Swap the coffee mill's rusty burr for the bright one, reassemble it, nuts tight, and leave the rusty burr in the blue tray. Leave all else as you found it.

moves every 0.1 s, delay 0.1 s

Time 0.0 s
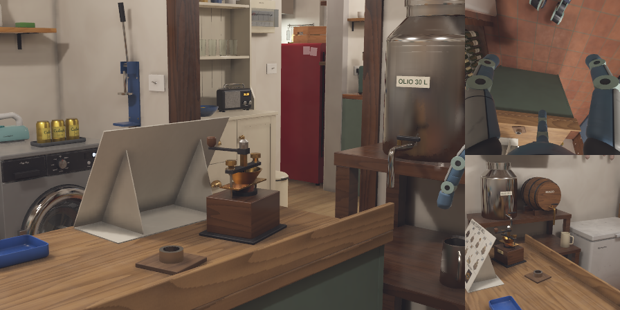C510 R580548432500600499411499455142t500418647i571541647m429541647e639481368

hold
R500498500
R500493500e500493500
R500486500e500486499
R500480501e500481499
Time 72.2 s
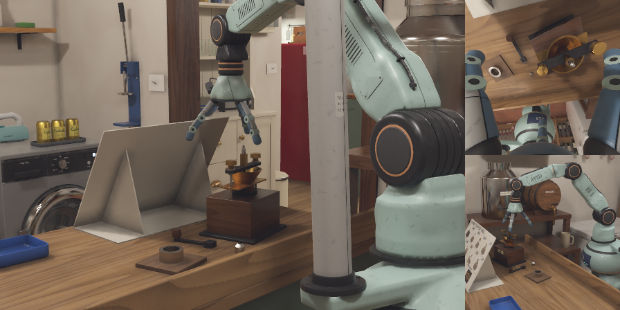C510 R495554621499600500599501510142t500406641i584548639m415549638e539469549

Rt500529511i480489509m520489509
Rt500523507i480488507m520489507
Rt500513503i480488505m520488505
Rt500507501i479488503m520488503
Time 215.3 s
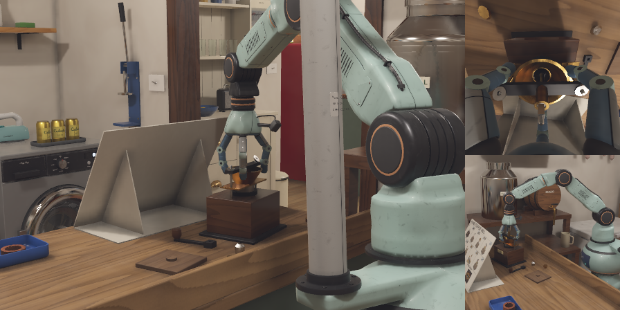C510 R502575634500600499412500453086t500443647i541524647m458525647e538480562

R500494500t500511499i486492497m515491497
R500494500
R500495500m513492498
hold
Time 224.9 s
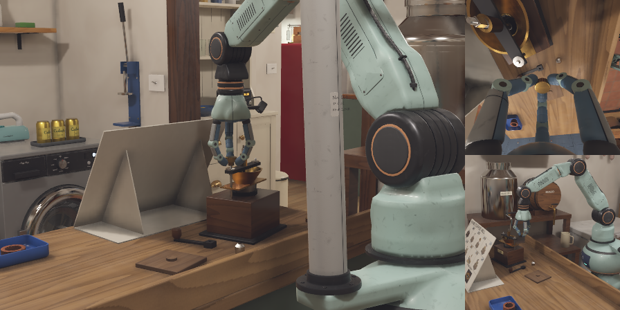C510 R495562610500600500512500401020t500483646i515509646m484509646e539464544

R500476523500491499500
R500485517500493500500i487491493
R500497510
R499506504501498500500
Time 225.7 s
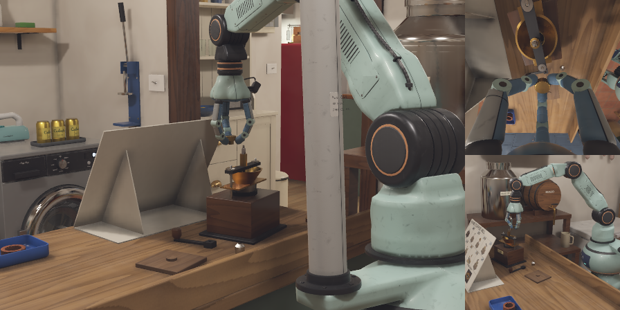C510 R495554621500600500529500404020t500482646i516508646m484509646e538468549

R500507500
R500514500
R500519500
R500521500500500501500
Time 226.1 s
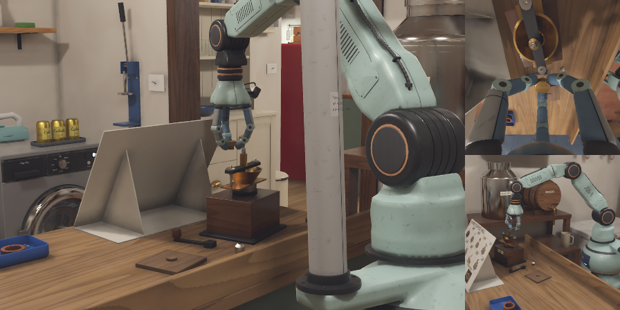C510 R495558621500600500529500404020t500482646i516508646m484509646e538469550

R500521500
R500517500
R500512500
R500508500
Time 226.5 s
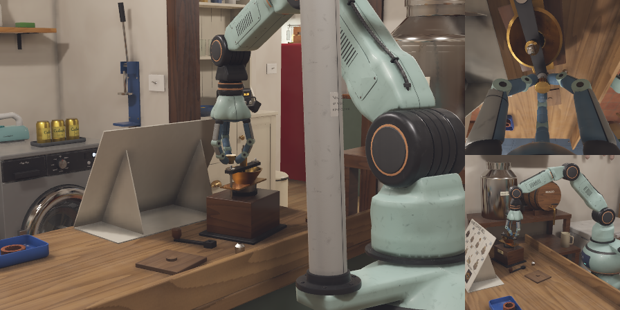C510 R495566621500600500529500404020t500482646i516508646m484509646e537471552

R500504500
hold
hold
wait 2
R500500500500525500500
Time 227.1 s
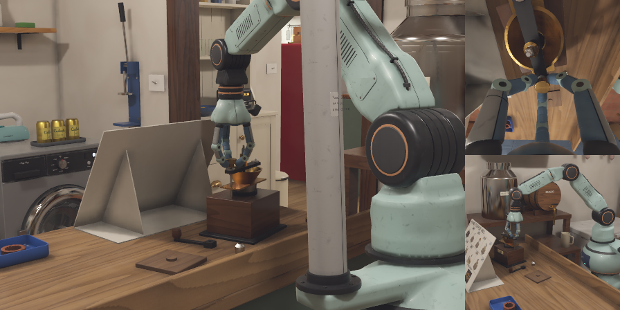C510 R495567621499600500529500404020t500482646i516508646m485508646e537471552

R500500500500550500500
R500500500500558500500t500511495i486494493
R500500500500559500500
R500500499500559501500
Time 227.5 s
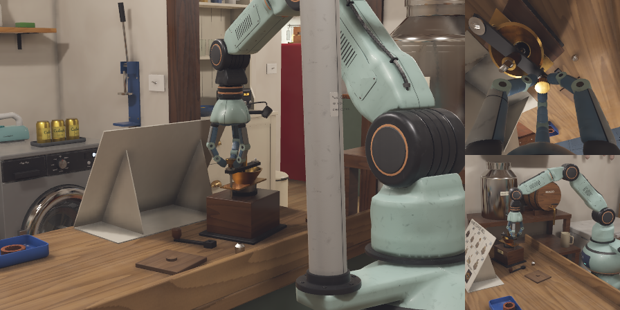C510 R495567621500600500461500408020t500482646i516508646m485509646e536471552

R500500499500559501500
R500500500500559500500
R500500500500559500500
R500500499500559501500
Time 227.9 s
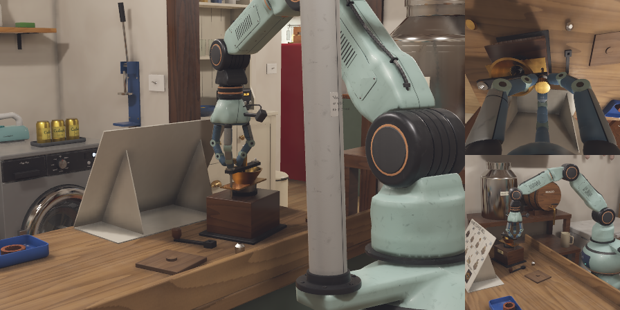C510 R495568621500600500404500473020t500482646i516508646m485509646e536471552

R500500499500559501500
R500500500500559500500
R500500500500559500500
R500500499500559501500
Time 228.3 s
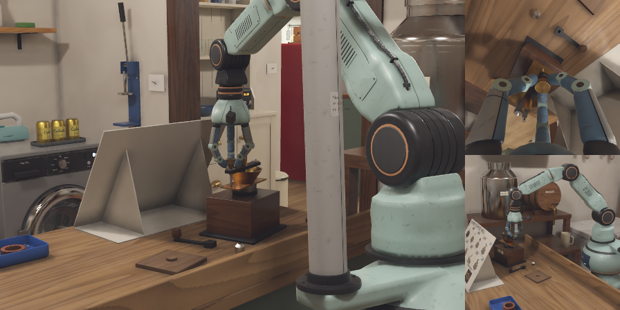C510 R495568621500600500419500559020t500482646i516508646m484509646e536472552

R500500500500559501500
R500500500500559500500
R500500500500559500500
R500500500500560501500
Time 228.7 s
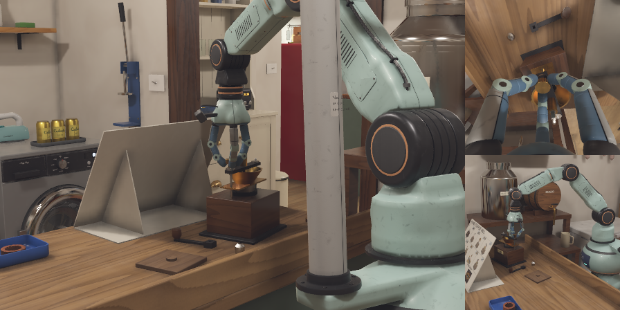C510 R495568621500600499494501600020t500483646i516509646m485509646e536472553

R500500500501560501500
R500500500501559500500m512491493
R500500500500559500500
R500500500500559500500
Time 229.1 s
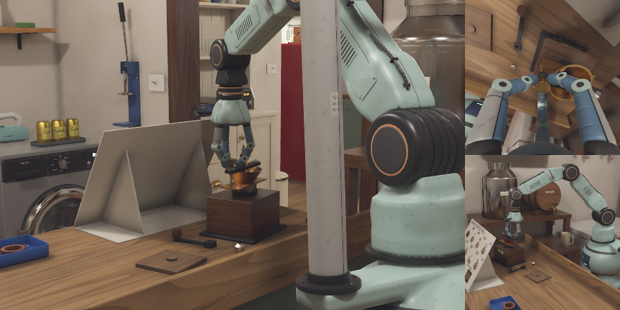C510 R495568621500600500574500567020t500483646i516509646m484509646e536471552

R500500500500560500500
R500500500500559501500
R500500500500558501500
R500500500500559500500
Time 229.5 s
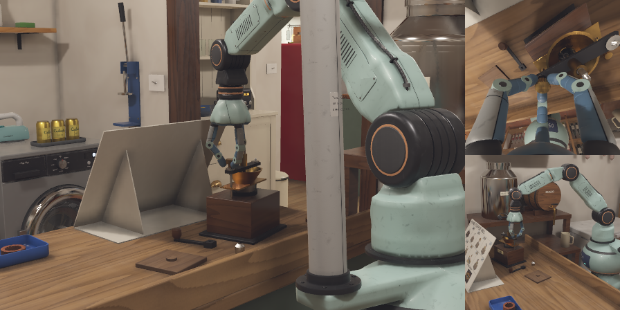C510 R495568621499600500599501484020t500483646i516509646m484509646e536472553

R500500500500556500500
R500499499500535500500
R500497499
hold
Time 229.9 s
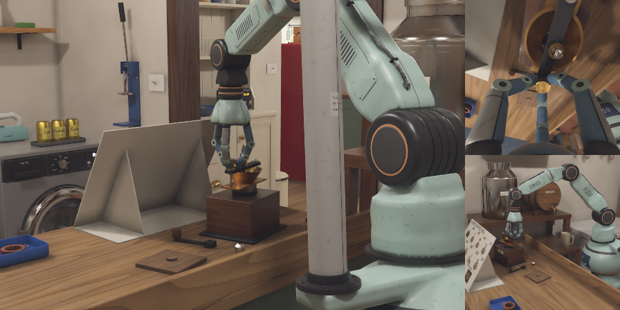C510 R495568621499600500570500428020t500482646i516508646m484508646e536472553

R500498500500500500500
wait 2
R500499500500499500500t500506498i493496497m506496497
R500500499500493500500t500499500i500499500m501500500
R500500499500474500500t500498500i502501500m498501500
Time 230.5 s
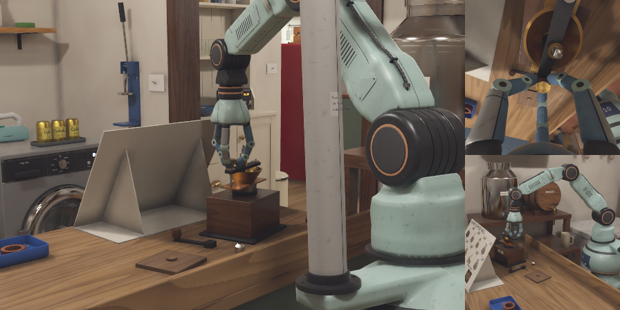C510 R495568621500600499570500428020t500482646i516509646m484509646e536472553

R500500500500455500500t500496500i503502500m497502500
R500500500500446500500
R500501500500445500500
R500500500500445500500t500499500i502501500m499501500
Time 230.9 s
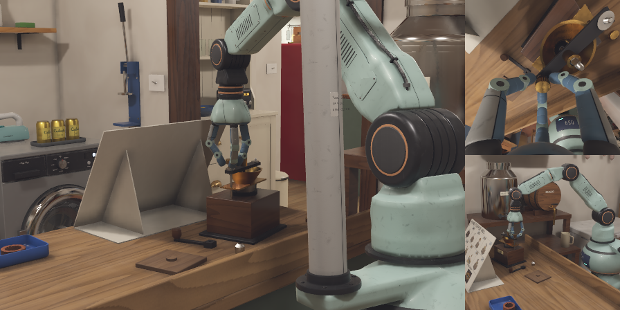C510 R495567621500600500598500478027t500478646i519510647m481510646e536472553

R500500500500444499500t500499500m499501500
R500500500500445500500t500499500i501501500
R500500500500445500500t500499500
R501500500500444500500m499501500
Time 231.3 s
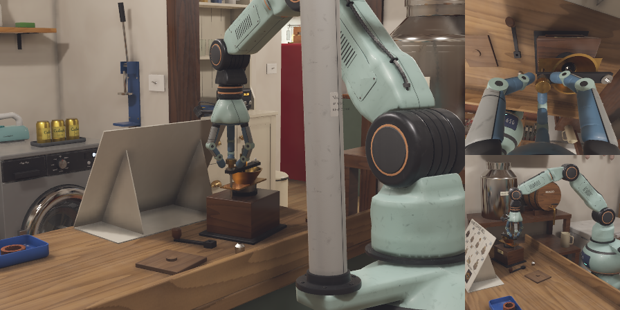C510 R495568621500600500582500558030t500477646i520511647m480511646e536472553

R500500500500444500500
R500500501500445500500
R500500501500444499500
R500500500500444499500
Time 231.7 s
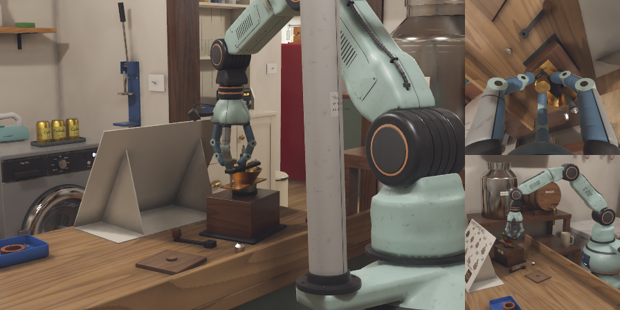C510 R495567621499600500512500599031t500476646i520512647m479512646e537471552

R500500500500444500500
R500499500500445500500
R500499500500445499500
R500500500500444499500
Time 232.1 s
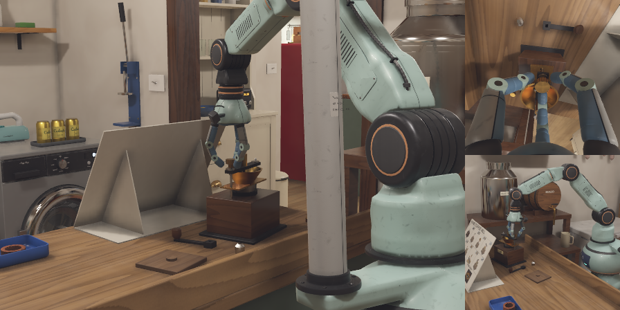C510 R495567621499600500434500575031t500476646i520512647m479512646e537471552

R500500500499445500500
R500500500499445500500
R500500500500444500500
R500500500500444500500
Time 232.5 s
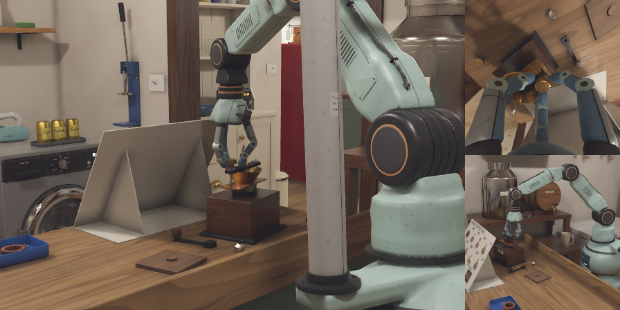C510 R495567621500600499400500501031t500476646i520512647m479512646e537472553

R500500500500445499500
R500500500500445499500
R500500500500448500500
R500500500500467500500
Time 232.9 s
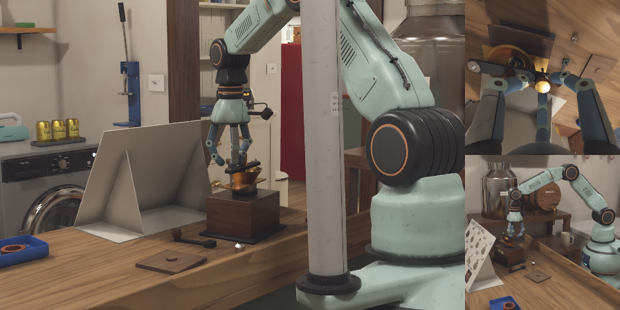C510 R495567621500600499433500426031t500476646i520512647m479512646e536472553

hold
hold
hold
Rt500504500i495497500m508496500
hold
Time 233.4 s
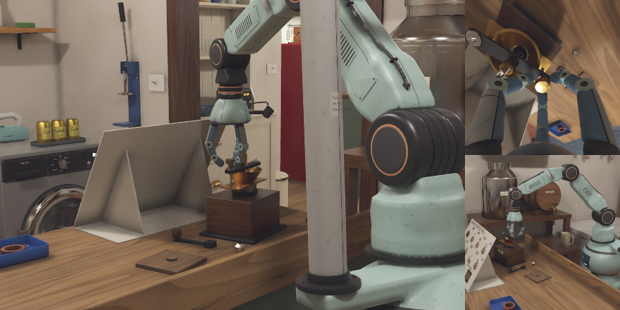C510 R495567621500600499456500410031t500476646i520512647m479512646e536472553

Rt500504500i495497500m504498500
Rt500504500i496498500m499500500
Rt500504500i499500499
Rt500502499i495497498m506497498
Rt500506496i489493494m513493494
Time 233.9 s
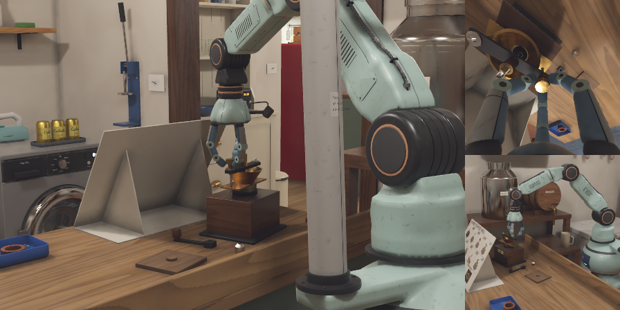C510 R495567621500600500456500410023t500482647i516510647m483510647e536472553

Rt500510494i484490491m517490491
R500500500500512500500t500509496i486492493m514492493
R500499500500535501500t500507498i489494495m511494495
R500499500501550501500
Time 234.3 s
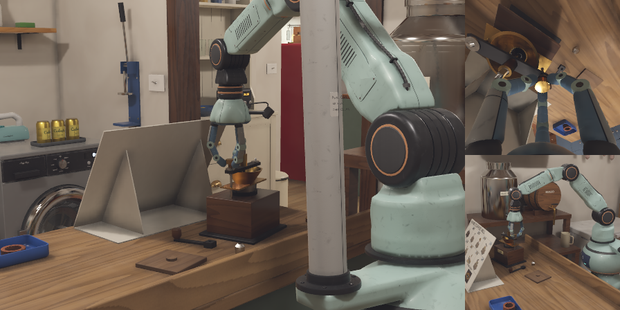C510 R495567621500600499444499417020t500482646i516508647m485509646e536472553

R500500500500555500500t500508497i487495494
R500500500500556500500t500509496i485494493m513492493
R500500500500557500500t500510495i484493492m514492492
R500500500500556500500i484492491m515491492
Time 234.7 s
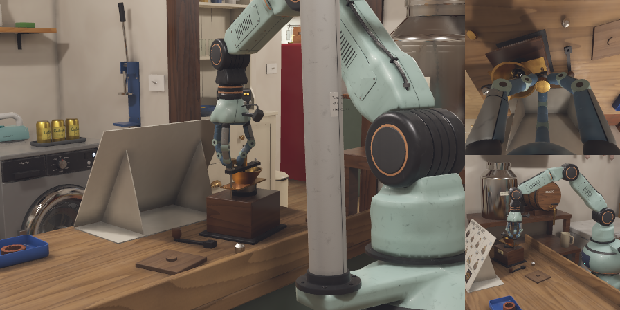C510 R495567621500600500401500486020t500482646i516509647m485509646e536472552

R500500500500556500500t500510495
R500500500500556501500
R500500500500556501500
R500500500500556500500
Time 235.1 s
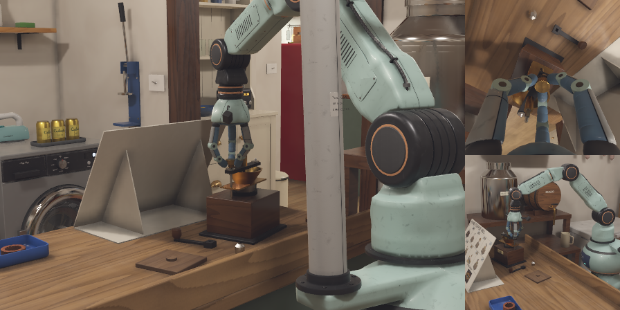C510 R495567621500600500423500564019t500482646i516508646m485509646e536472553

R500500500500556500500
R500500500500556500500
R500500500500556500500
R500500500501556500500
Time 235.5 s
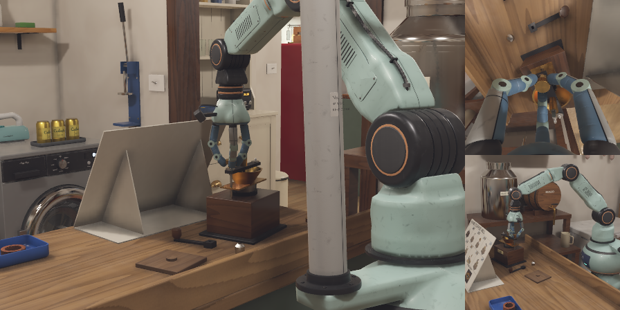C510 R495567621500600499497501600019t500482646i516508646m485509646e536472553

R500500500501556501500
R500499500500556501500
R500499500500556500500
R500500500500556500500
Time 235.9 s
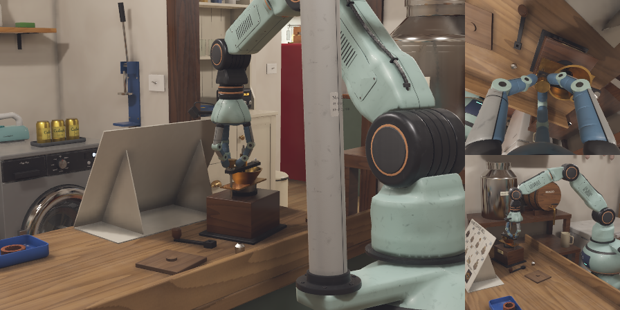C510 R495567621500600499573501568019t500482646i516508646m485509646e536472553

R500500500500556500500
R500500500500556500500i484493492m515492492
R500500500501555500500
R500499500501556500500
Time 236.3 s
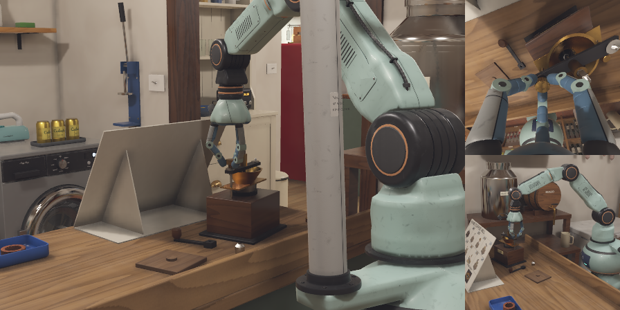C510 R495567621500600499600500491019t500482646i515508646m485509646e536472553

R500500501500556500500
R500500501500543500500
R500499500500521500500
hold
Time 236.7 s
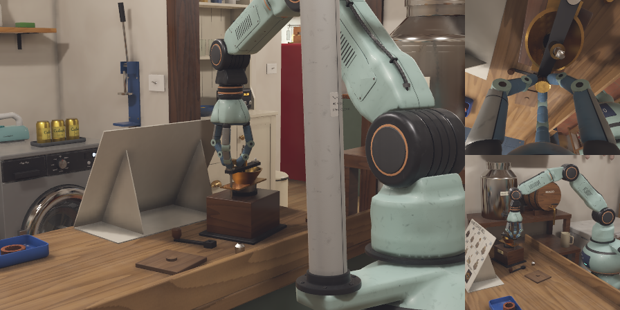C510 R495567621500600499570500429019t500482646i515509647m485509646e536472553

Rt500507497i488496494m511495494
hold
R500500501501499500500t500503499i494498498m506497498
R500500500501497500500t500501500i500499500m500499500
R500500500500485500500t500498500i502500500m499500500
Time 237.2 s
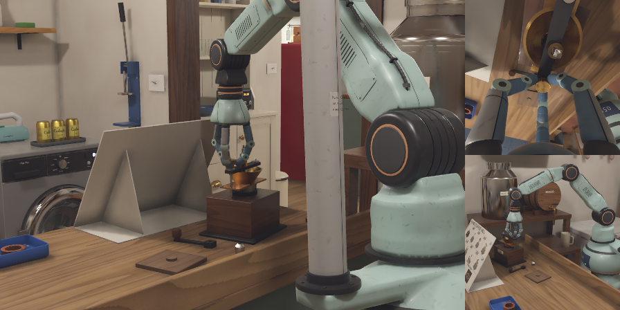C510 R495567621500600500570500428020t500482646i516509647m484509647e536472553

R500500500499464500500t500496500i503501500m497502500
R500500500500450500500i503501499
R500500500500445500500
R500500500500444500500i502502500m498501500
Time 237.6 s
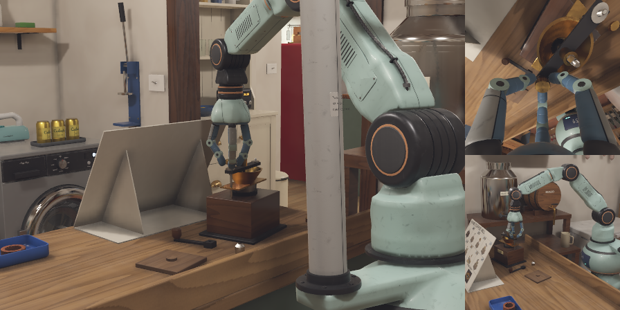C510 R495567621500600500595500468027t500478646i519510647m482511647e536471552

R500500500500444500500t500499500
R500500500500445500500
R500500500500445499500t500499500
R500500500500445499500
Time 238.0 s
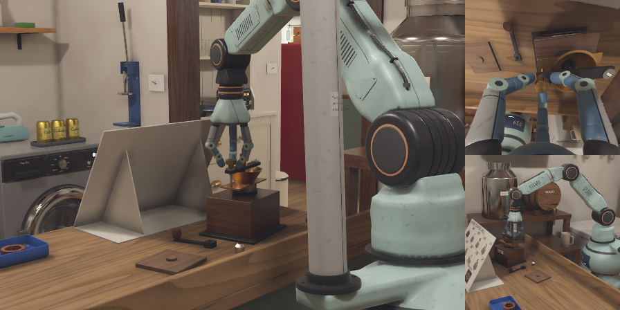C510 R495567621499600500587501549030t500477646i520512647m480512647e536471552

R500500500500444500500
R500500500500444500500
R500500500500445500500
R500500500499445499500
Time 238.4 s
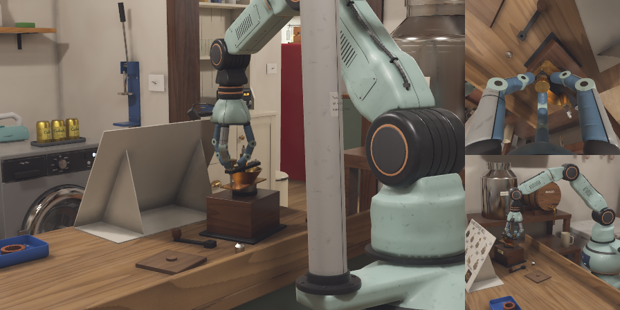C510 R495567621500600500521500598031t500477646i520512647m480512647e536471552

R500500500499444499500
R500500500500444500500
R500500500500445500500
R500499500500445500500
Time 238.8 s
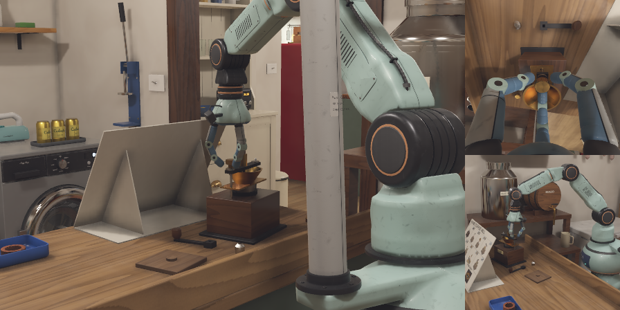C510 R495567621500600500442500581031t500476646i520512647m480512647e536471552

R500500500500444500500
R500500500500444499500
R500500500500444499500
R500500500500444500500
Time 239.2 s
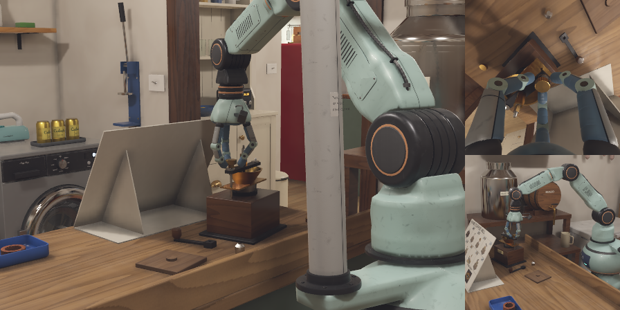C510 R495567621500600500401500512031t500476646i520512647m480512647e536471552

R500500500500445500500
R500500500500445500500
R500500500500445499500
R500500500500457499500
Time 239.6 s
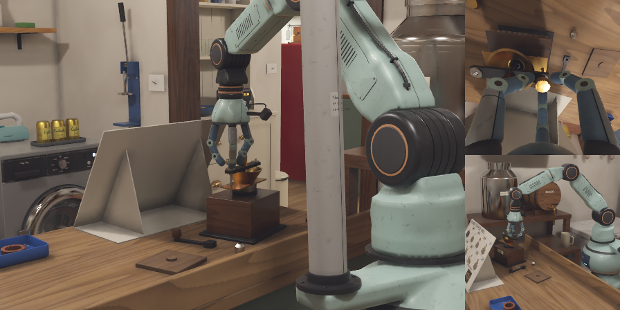C510 R495567621499600500425499434031t500476646i520512647m480512647e537471552

R500500500500479500500
hold
hold
hold
